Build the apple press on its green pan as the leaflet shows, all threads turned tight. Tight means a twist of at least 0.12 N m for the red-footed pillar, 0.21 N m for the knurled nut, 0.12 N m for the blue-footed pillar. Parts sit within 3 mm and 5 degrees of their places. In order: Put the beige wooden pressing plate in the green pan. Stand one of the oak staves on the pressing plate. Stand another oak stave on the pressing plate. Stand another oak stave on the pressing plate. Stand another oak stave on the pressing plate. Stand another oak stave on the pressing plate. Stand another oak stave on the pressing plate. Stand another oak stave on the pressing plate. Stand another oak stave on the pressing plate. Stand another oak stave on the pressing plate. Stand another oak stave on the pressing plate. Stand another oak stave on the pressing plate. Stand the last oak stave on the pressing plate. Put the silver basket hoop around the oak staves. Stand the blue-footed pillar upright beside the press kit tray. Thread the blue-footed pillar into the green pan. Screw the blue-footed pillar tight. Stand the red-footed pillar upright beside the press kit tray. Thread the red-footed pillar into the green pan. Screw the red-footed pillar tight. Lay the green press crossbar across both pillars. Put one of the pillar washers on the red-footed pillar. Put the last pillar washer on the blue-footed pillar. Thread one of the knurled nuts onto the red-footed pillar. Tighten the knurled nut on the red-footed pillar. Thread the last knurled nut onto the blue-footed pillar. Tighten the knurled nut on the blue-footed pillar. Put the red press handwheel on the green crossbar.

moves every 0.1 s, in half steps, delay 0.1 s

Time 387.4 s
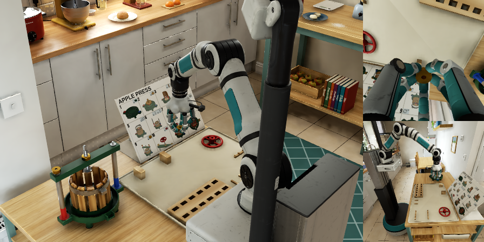C531 R497749656500600501401500485022t500480646i519494646m510516647r490515645l483494646e533637574

R394448432500436500500
R394450432500434502500
R392454432498434502500
R392458432498434500500t500521487m485472479r514478484l526513482
R390464432500434500500
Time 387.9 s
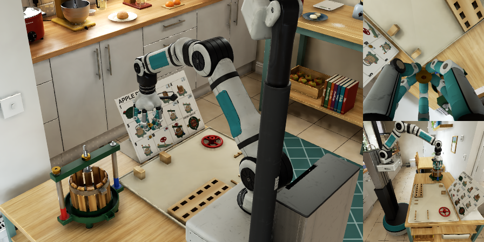C531 R467735638500600500428501431022t500480646i519494646m510516647r490515645l483494646e523632563

R392470432500436500500
R403482439498442502500
R420494448498452502500
R453510470500470502500
R483520486500488502500m483472478l526510481
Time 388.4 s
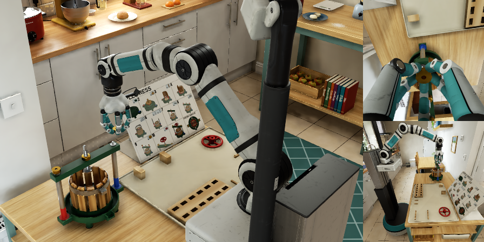C531 R440730621501600500476500403023t500480646i518494646m511515647r490516646l483495646e512635556

R500514498
R504504500
R504500500500500500500i472511480m483473478r512476484
hold
hold
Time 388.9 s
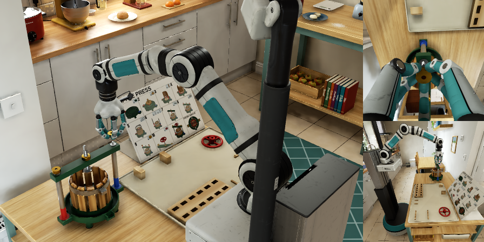C531 R437733619500600500481500402023t500480646i518493646m511515647r490516646l482495646e510637556

R504506500
R504514502
R506520503
R506518503
R506514501
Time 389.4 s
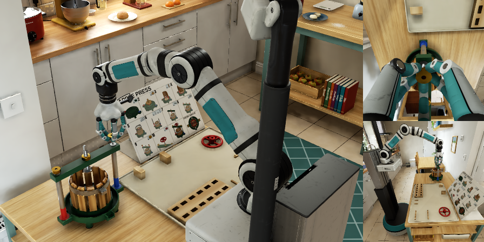C531 R437736620500600500482500402023t500480646i518494646m511516647r490516646l483495646e509638557

R504510500
R504510500
R504510500
R504506500
Ri473511480l526509482
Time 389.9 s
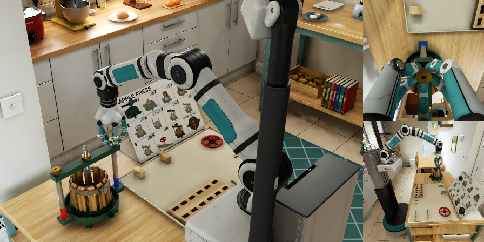C531 R437740620500600500481500402023t500480646i518494646m511516647r490516646l483495646e509639558

hold
hold
hold
hold
R506500501
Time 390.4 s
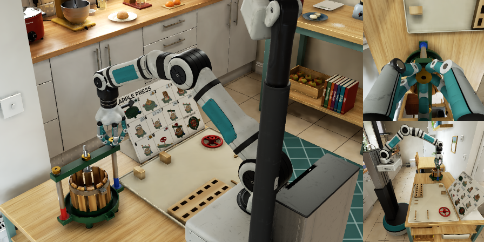C531 R437740620500600500482500402023t500480646i518494646m511516647r489516646l483495646e509639558

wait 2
R506500503500516500500t500520488i476509484m485473480r511478486l523509485
R506500501500538500500t500517490i479508487m487476483r508482489l520508488
R506500501500566500500t500515491i482508489m489478485r506484491l517507490
R506500501500590500500t500513493i485507492m491480488r505486493l514506492
R506500501500602500500t500512494i487506493m492481489r504487494l513506493
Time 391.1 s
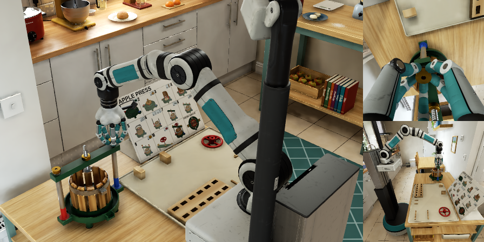C531 R437740620500600500456500410023t500480646i518494646m511516647r489516646l482495647e509639558

R506500501500606500500m492482489r504488494l513505493
R506500501500606500500t500511494i488506493l512505493
R506500501500606500500m493483490r503489495l511505494
R506500501500604500500i489506494
R506500501500604500500i489505494
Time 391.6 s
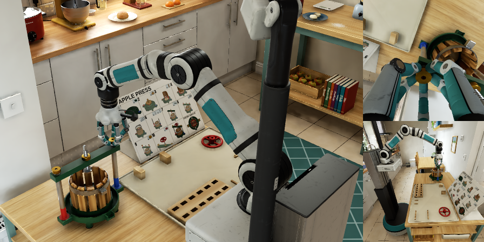C531 R437740620500600500401500485024t500480646i519495646m511516647r488516647l481495647e509639558

R506500501500606500500t500510495r503489495
R506500501500606500500
R506500501500604500500
R506500501500604500500
R506500501500606500500
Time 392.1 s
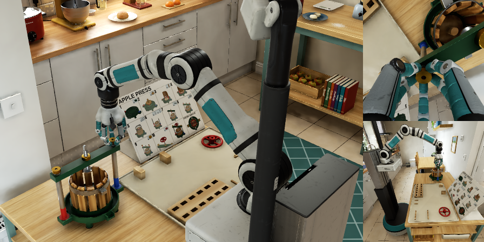C531 R438740620500600500431500573024t500480646i519494646m511516647r488516647l481495647e509639558

R506500501500606500500
R506500501500604500500
R506500501500604500500
R506500501500604500500i490506495m492484491l510504495
R506500501500606500500
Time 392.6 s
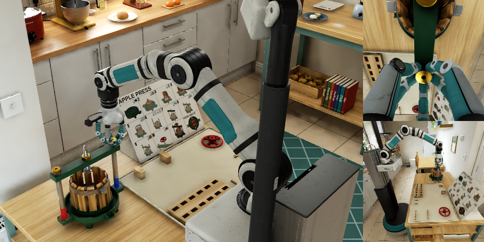C531 R438740620500600500521500598024t500480646i519494647m511516647r488516647l482495647e509639558

R506500501500606500500
R506500501500604500500
R506500501500604500500
R504500502500606500500
R504500502500606500500i489506494m492485491r503491496l510505495
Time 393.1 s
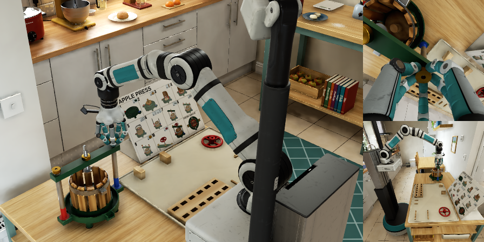C531 R438740620500600500592500538024t500479646i519494647m511516647r488515647l482494647e509639558

R506500501500604500500
R506500501502604500500
R506500501502574500500
R506500501500532500500i490505495
hold
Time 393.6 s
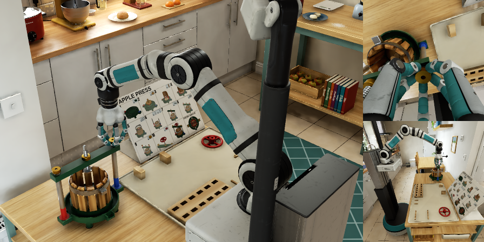C531 R438740620500600500588500453024t500479646i519494647m511516647r488516647l481494647e509639558

R506500503500502500500
hold
Rt500510495i491505495m493486492r504492496l509505495
R504500500500498500500t500505498i496502498m497494497r502496498l504502498
R504500500500496500500t500499500i501500500m501500500r499500500l501500500
